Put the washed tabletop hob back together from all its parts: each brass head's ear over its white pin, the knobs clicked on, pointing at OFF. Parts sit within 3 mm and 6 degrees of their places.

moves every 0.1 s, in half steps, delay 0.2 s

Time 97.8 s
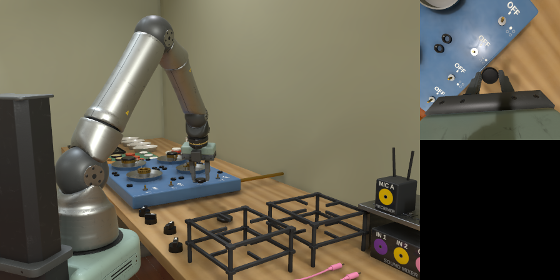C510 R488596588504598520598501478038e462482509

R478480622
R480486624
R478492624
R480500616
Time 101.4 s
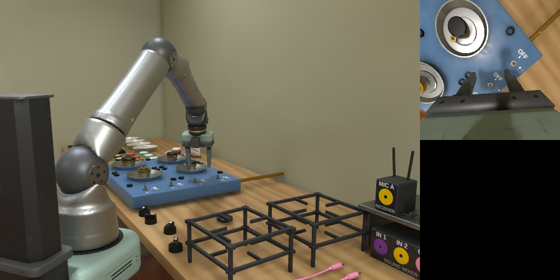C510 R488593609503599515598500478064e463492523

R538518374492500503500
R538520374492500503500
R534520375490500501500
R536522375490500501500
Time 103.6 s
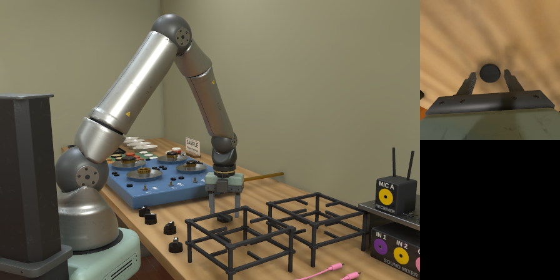C510 R508615539500600500598500479064e475483497

R500500500500500500475
R500500500
hold
hold
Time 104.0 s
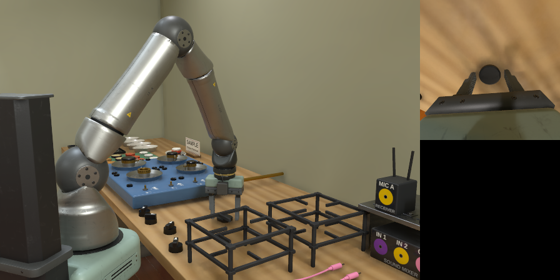C510 R508616539500600500598500479062e475484497

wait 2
R489482513
R474462528
R448452554
R426450578
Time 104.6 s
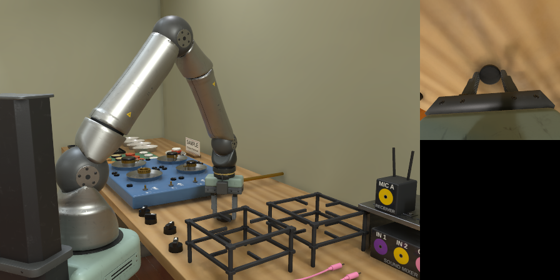C510 R507614540500600500598500479048e474483497

R415454591
R413460593
R413464593
R412464596e471504533
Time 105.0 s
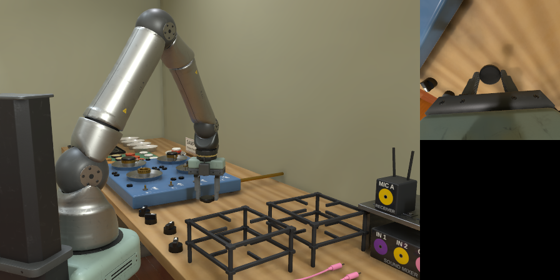C510 R490603559500600500598500479048e461478503

R411466594
R413466593
R413464593
R413464593
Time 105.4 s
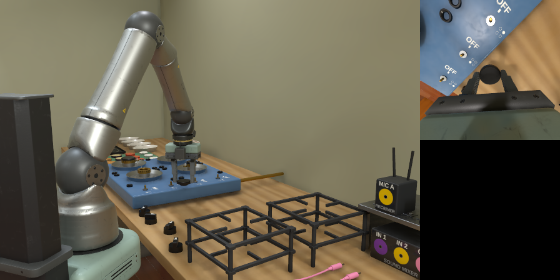C510 R472596577500600500598500479048e456479509

R411468594
R411472594
R413484593
R419500589
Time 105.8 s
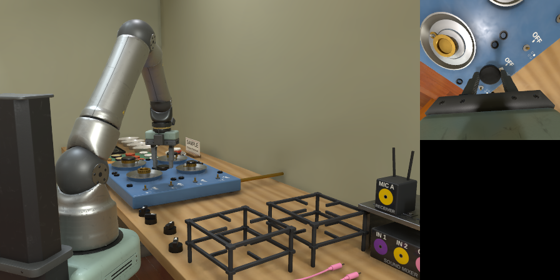C510 R452588598500600500598500479048e448484520

R441524563
R469538533
R491526511
hold
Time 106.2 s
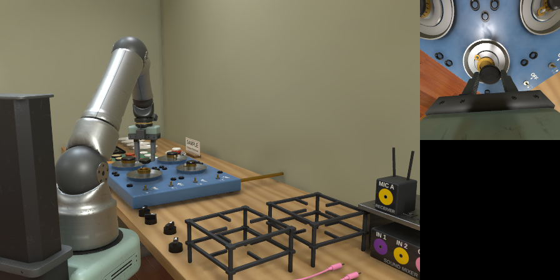C510 R435588616500600499598500479048e441493534

hold
hold
hold
R502504500
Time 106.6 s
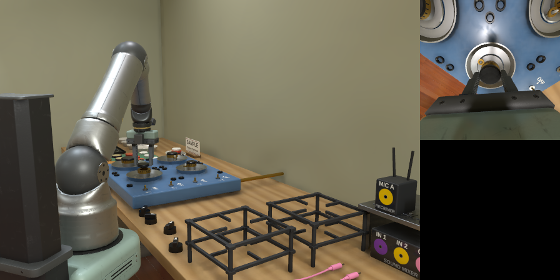C510 R434592618500600500598500479048e441495536

R502508500498500502500
R502512500
R502512500
R500512500
R500508500
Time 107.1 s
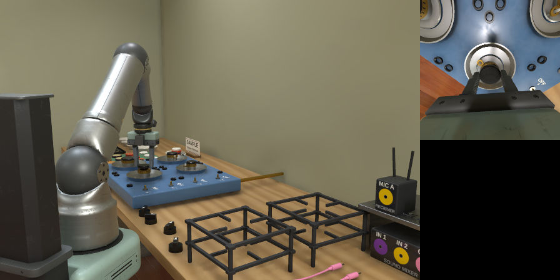C510 R434594618499600499598501479048e442497537

R500504500
hold
hold
R500502500500500500513
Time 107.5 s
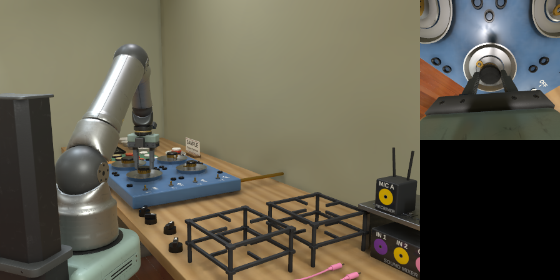C510 R434595618499600499598501479048e442497537

hold
hold
hold
hold
hold
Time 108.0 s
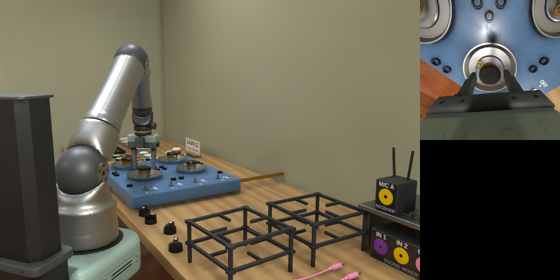C510 R434595618499600499598501479061e442497537

R503478494
R512460479498502500500
R535462443492508503500
R557476409486514503460
R567486390482518505500
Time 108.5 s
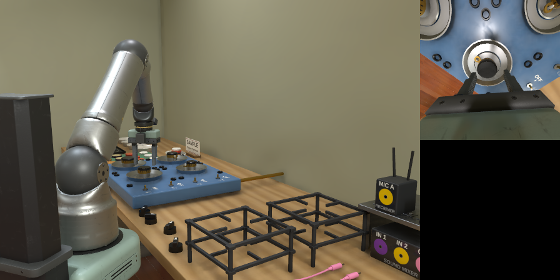C510 R436590614499600498597501478061e442494535

R569492384480518506500
R570494382482518505500e531466439
R570494382483518507500
R570494382483518507500
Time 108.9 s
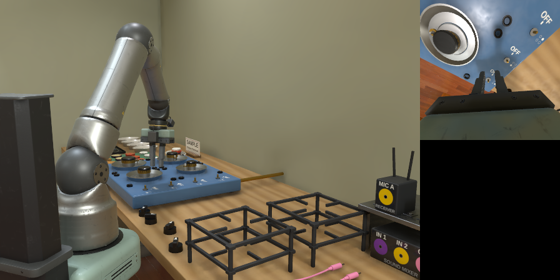C510 R452587590494599486594500465021e448485522

R571496384483518507500
R569494384483518509500
R571494384483518509500
R569494384483518509500
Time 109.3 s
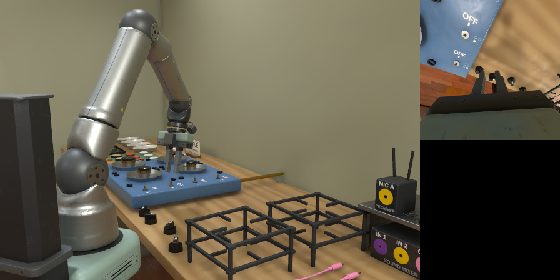C510 R467586564486596475588501452021e453478509

R569494384483518509500
R569494386483518511500
R569494386485516511500
R569494386485516511500
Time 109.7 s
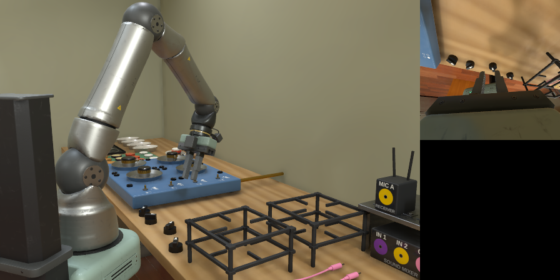C510 R483584538474591466580501440021e457475499

R567494386485518511500
R567494388487518511500
R567494388487518511500
R569494388487518513500
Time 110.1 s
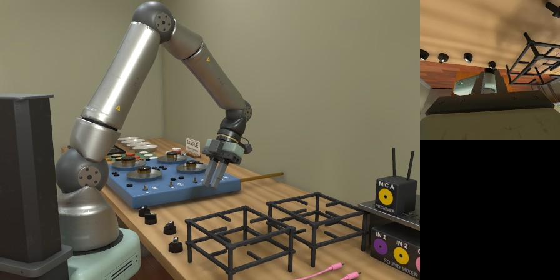C510 R498583512461584462571501429021e464476493

R569494388487516513500e558526471
R567496388487516513500
R561504395489516513500
R546522426493512511500
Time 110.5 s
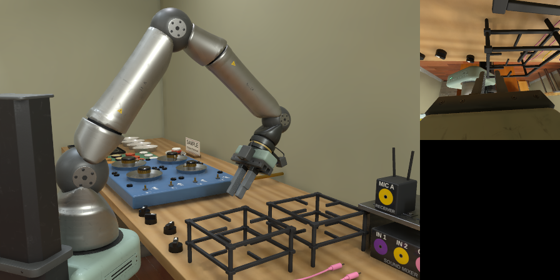C510 R513582487447575460560500420021e475481487

R527534458495506506500
R511524483
hold
hold
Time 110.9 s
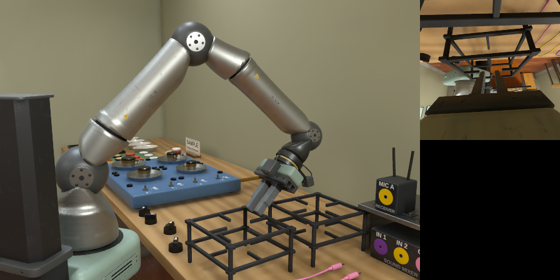C510 R522586472439569461554500416021e487489483

hold
hold
hold
hold
hold
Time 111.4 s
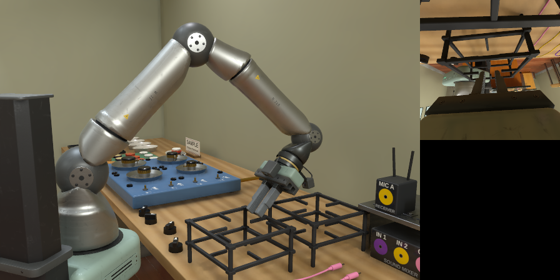C510 R522587472439569461554500416021e488489483

hold
R500512502
R500524502
R500526502502502500500
R498524500
R500518498500500500500
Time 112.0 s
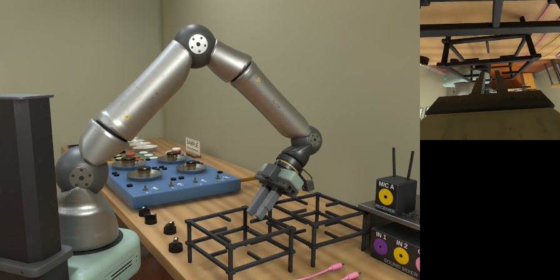C510 R522589473439569461554500416021e489490484

R500510500
hold
hold
R502500500500500500479
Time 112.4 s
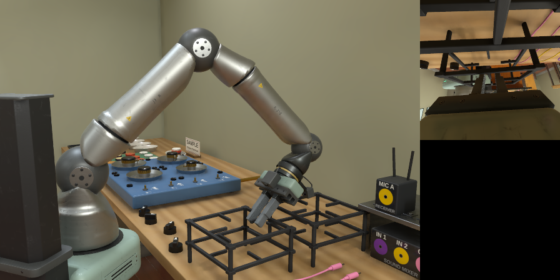C510 R522593473439569462553500415021e491492484

hold
R500500500
hold
hold
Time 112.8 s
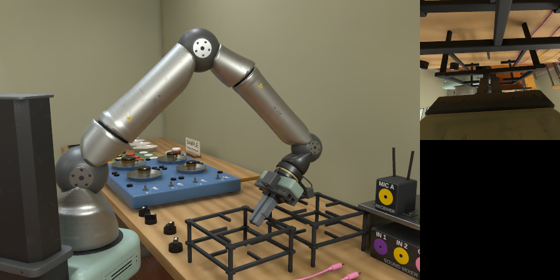C510 R522593473439570462554500416005e491492484

hold
R497488506500502500500
R494478519500504500500
R480472554498512500500
R470474595498522502500
R462480620500526502500
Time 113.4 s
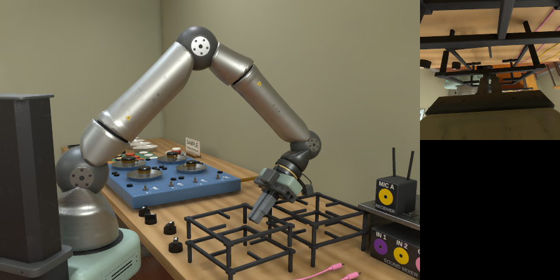C510 R521591474439570463552500415005e489491484

R458484628500528502500
R457484630498530502500
R457486632498530502500
R457486632500530502500
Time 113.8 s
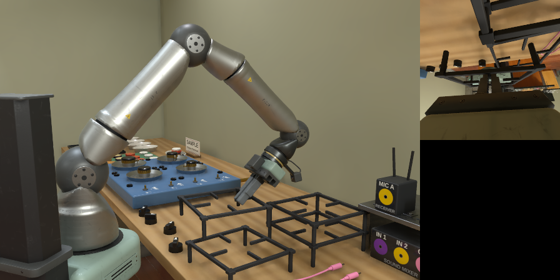C510 R513587499433570476534500406005e485489491

R459486634500530502500
R459486634500530502500
R457488632500528502500
R457486632502528502500e488506529
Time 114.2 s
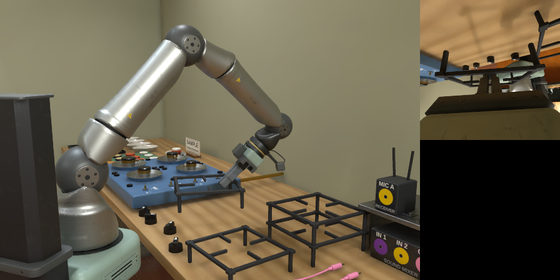C510 R504584528429570492511500401005e481489498

R459486634502530502500e490506529
R461486634500532502500
R459486634500530502500
R459486634502530502500
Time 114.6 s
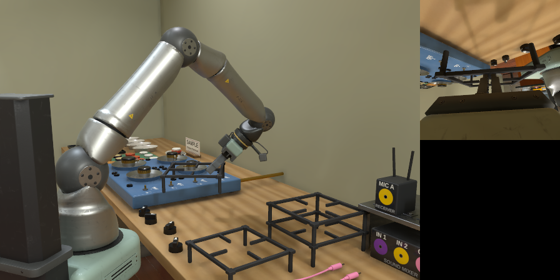C510 R494582558429570509488500401005e478489505

R461486634502530502500
R461486634502530502500
R461486634502530502500
R461484634502530502500
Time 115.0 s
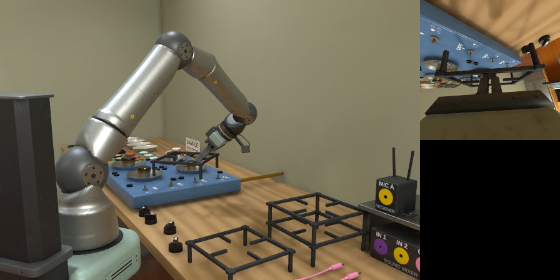C510 R485579587434570525464500407005e473492514

R463484634502530502500
R463484634502530502500
R463486634502530502500
R463486634504530500500
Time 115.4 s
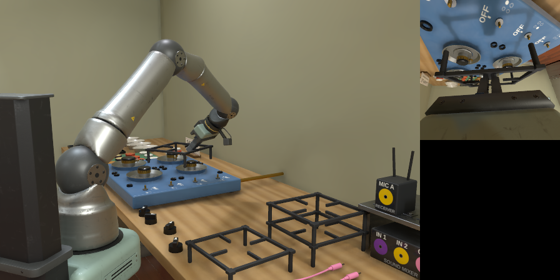C510 R476577617441570540443500417005e468496524

R463486632504530500500
R463490632504532502500
R465502631504530502500
R468528623504528500500
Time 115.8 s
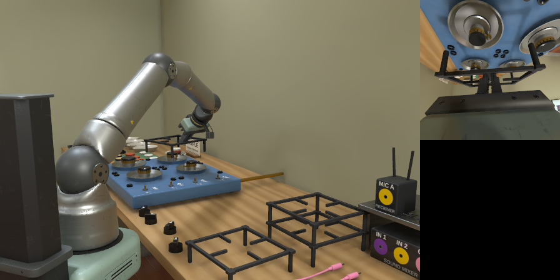C510 R468575646453571552426500433005e460505537

R473552607504524500500
R482560568504516502500
R493554531
R503526508
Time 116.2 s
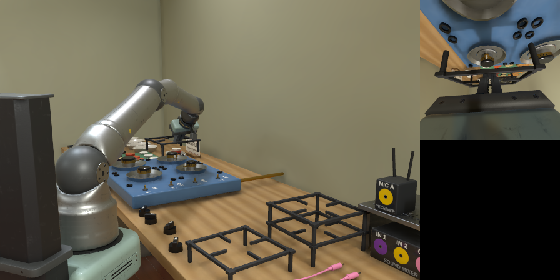C510 R460581672465571561413500450005e452525552

R504506504502502500500
hold
R500496500
hold
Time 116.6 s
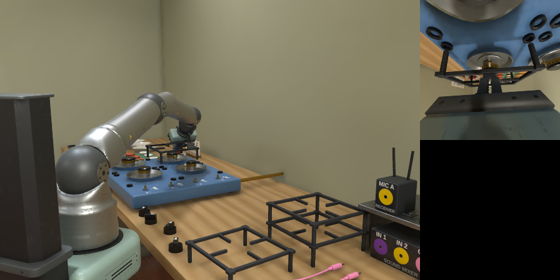C510 R459589676467570563412500453005e451532554

R500496500504500502500
hold
hold
hold
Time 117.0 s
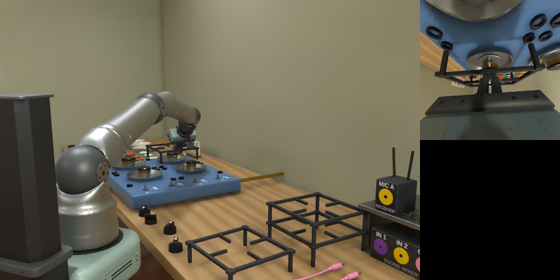C510 R459589676467570564412501453005e451532554

hold
hold
R502496502
hold
R500496500
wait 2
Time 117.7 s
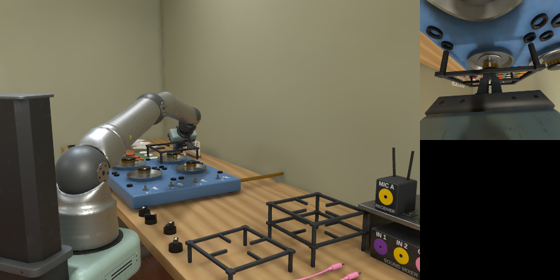C510 R460589676467570564411501453005e451532554

R502504498502498502500
R502510496
R502510498
R500508500
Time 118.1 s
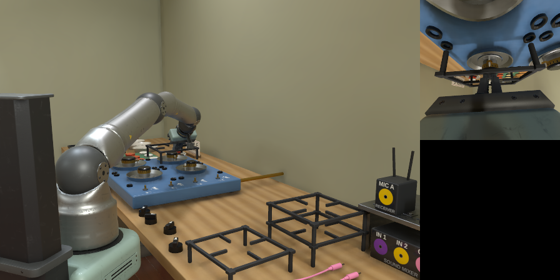C510 R459590676466570564412500453005e451532554

R502508500
R502508500
hold
hold
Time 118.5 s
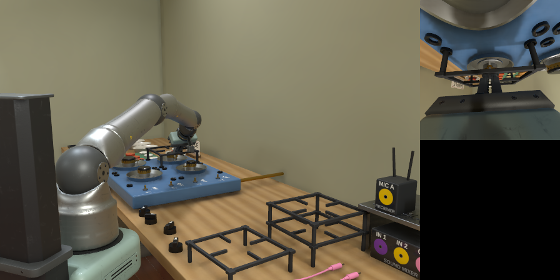C510 R460593676466569563412500453005e452533554

R500500500502500500512
hold
hold
hold
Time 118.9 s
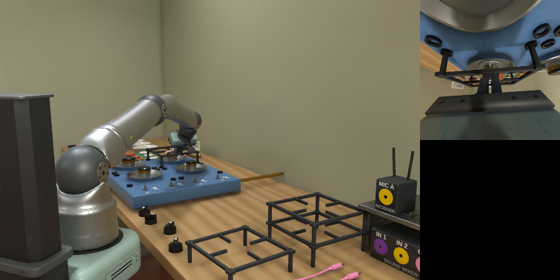C510 R460593676466569564412501453011e452533554

hold
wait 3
R498502500
hold
hold
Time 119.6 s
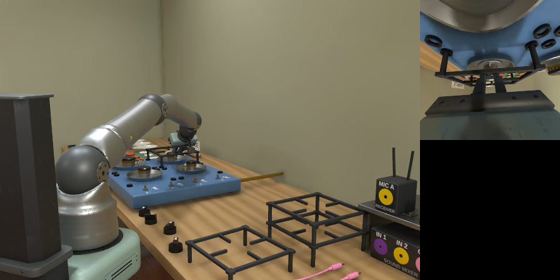C510 R460593676466569564412501453017e452533554

hold
R502478498
R507454489498500500500
R525446458494500497500
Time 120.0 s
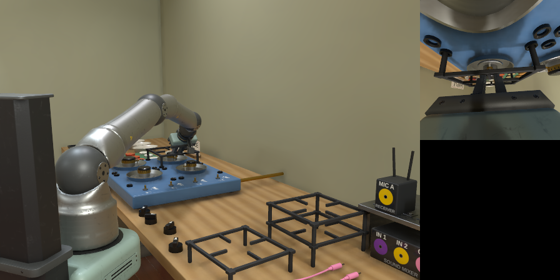C510 R460593676466569564412501453017e452533554

R546454424487500493500
R560466399483500491500
R565486388481500492504
R567498384481498492500
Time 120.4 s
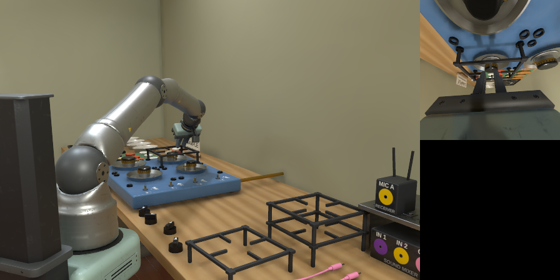C510 R467582664469574560412501453017e453519549

R568500382481498492500
R568502382481500490500
R568502382481500490500
R568502382481500490500
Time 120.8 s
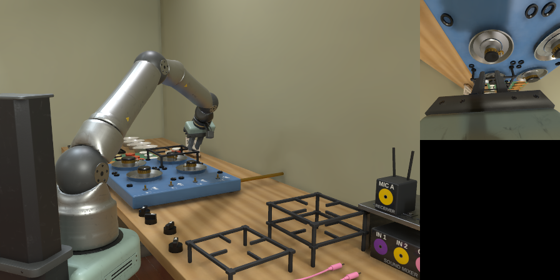C510 R482581638474583549412501453021e455502537

R570504382481500490500
R568504382481500492500
R568502382479500492500
R568500382479500490500
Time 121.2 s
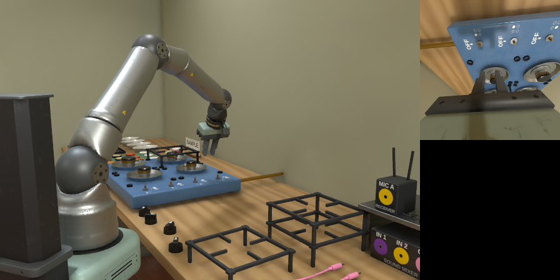C510 R497581612481591538412501453021e457492526

R567500384481500492500
R571502384481500492500
R571502384481500490500
R569500384481500490500
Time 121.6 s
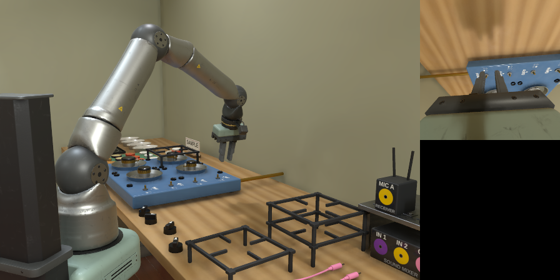C510 R512581586488596525412501453021e458486518

R566500382481500492500
R569500384481500492500
R569498384481500492500
R569498384481500490500
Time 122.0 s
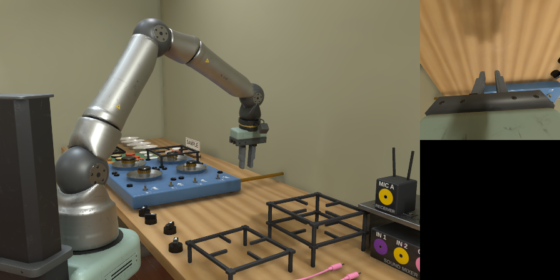C510 R527582560495599511412500453021e460483512

R568500382481500490500
R567500384481500492500
R567502384481500492500
R567506384483500489500
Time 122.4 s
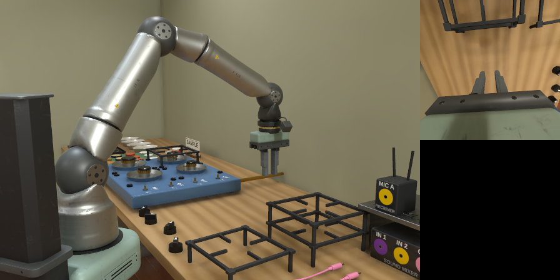C510 R543581533502600497412500453021e464483508

R563514390483502489500
R548524420487502493500
R528528453492500497500
R512520479
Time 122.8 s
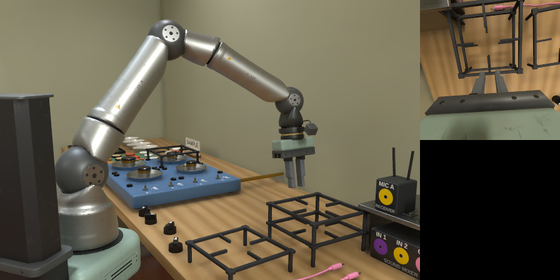C510 R557584509508598484412500453021e471485506

hold
R500500500
hold
hold
hold
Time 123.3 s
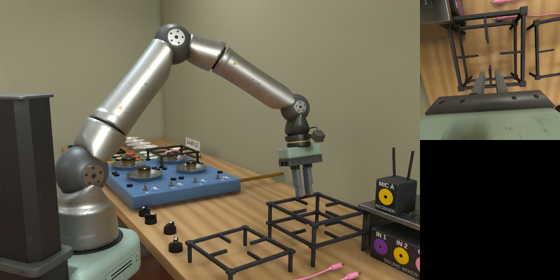C510 R560587504509598482412500453021e474487506

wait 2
R500512502500500498500
R498522502498498498500
R498526502
R500524502500500500500
R500518500
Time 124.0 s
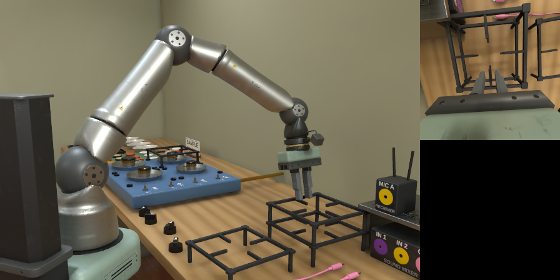C510 R559590505510598481412500453021e475488507

R500510500
hold
hold
R500500500500500500479
